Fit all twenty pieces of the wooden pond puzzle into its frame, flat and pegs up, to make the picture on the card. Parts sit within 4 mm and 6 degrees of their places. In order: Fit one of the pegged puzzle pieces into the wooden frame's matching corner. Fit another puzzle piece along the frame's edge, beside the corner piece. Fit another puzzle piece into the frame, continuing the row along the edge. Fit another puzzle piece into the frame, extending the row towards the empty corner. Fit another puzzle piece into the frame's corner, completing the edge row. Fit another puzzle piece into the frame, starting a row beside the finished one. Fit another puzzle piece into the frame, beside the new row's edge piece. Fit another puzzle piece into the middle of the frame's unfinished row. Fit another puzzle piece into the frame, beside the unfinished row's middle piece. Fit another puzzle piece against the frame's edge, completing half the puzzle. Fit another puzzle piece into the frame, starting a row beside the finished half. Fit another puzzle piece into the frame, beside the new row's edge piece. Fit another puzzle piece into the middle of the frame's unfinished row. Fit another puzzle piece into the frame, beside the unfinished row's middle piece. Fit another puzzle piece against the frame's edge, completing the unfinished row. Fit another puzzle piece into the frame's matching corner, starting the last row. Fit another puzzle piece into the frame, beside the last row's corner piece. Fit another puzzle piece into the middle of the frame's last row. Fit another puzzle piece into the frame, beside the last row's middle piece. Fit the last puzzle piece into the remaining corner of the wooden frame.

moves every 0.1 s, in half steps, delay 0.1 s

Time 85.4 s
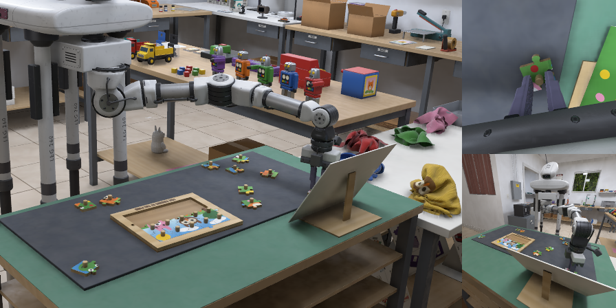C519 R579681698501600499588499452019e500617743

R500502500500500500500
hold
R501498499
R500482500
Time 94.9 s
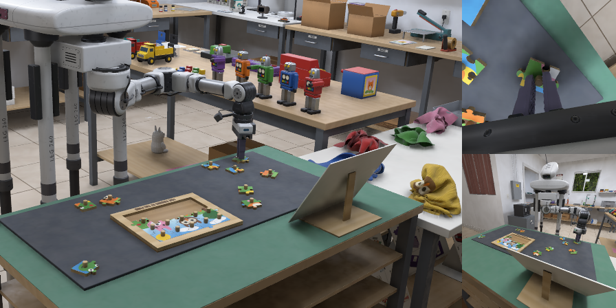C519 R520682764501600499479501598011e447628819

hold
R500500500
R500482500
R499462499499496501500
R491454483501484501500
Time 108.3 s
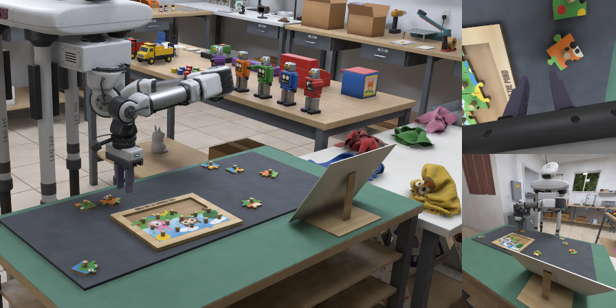C519 R434672658502600499427502568030e497605722

R454508523501496501500
R472514512500496500500e498508479
R486522506
R494516503
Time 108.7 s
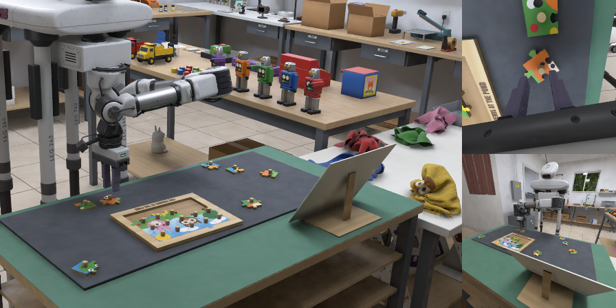C519 R425675662502600499425502566030e496605717

hold
hold
hold
R499520499501500501495
R497538497501500501489
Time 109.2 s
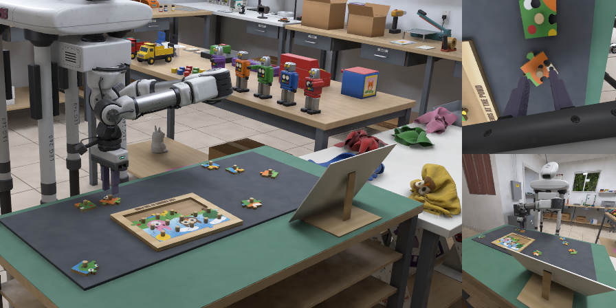C519 R425676662501600499425502566030e496606716

R499532499500500500500
R500516500499500499470
hold
R500502500500500500500
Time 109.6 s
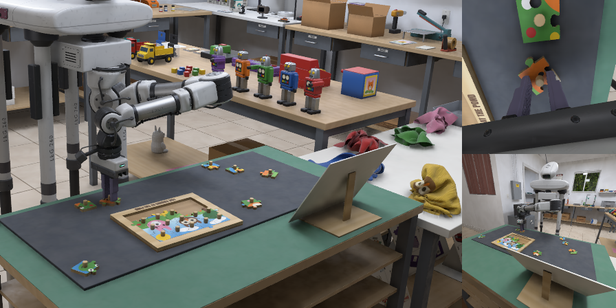C519 R424682662501600499425501566016e496608714

hold
R500498500
R500480500
R503462500
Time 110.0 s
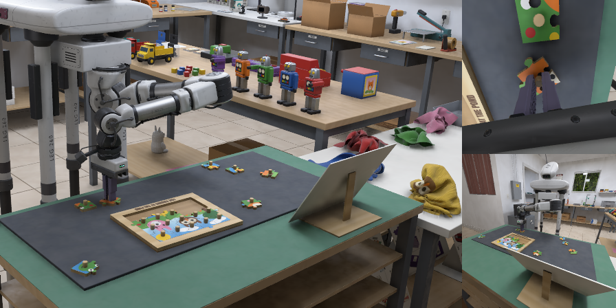C519 R424682662501600499425501566010e496608714

R518454495500506500500
R536456490500514500500
R560466483501520501500
R583480476501524501500
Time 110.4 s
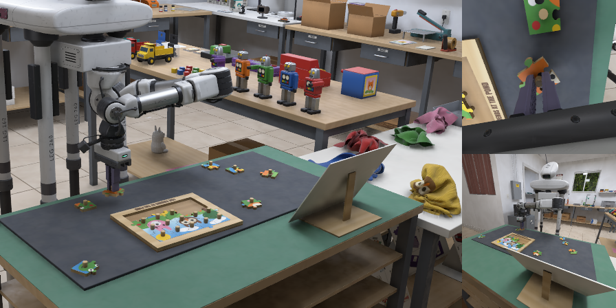C519 R428673661501600499428502570010e497605719

R601488471500526500500
R611494470499528499500
R616498467499528499500
R616502467500526500500
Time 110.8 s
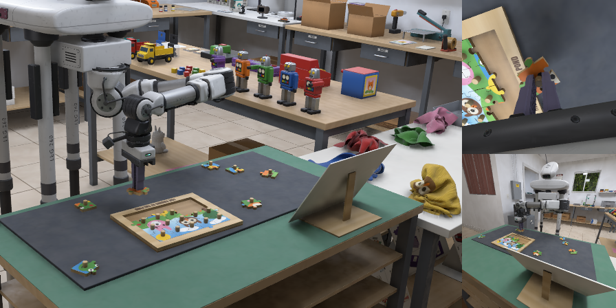C519 R449670655501600499443501582010e499608731

R608506470500526500500
R595506474499526499500
R574506479499524499500
R553506484500522497500
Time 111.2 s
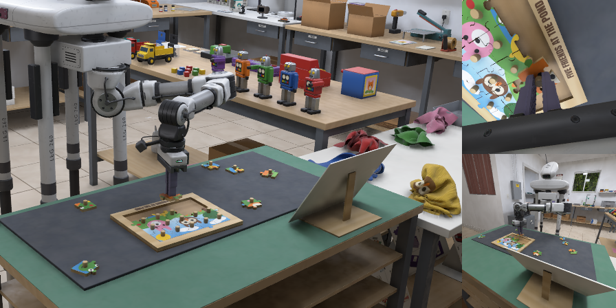C519 R472671649500600499460501591010e500612736

R532512489500516497500
R517520494500508500500
R507526496
R501528499
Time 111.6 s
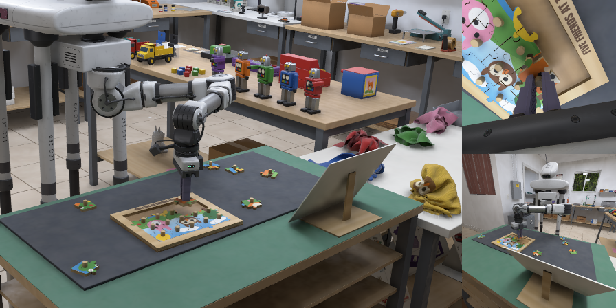C519 R480674647501600499471501596010e500615735

R500520500
hold
R500500500
hold
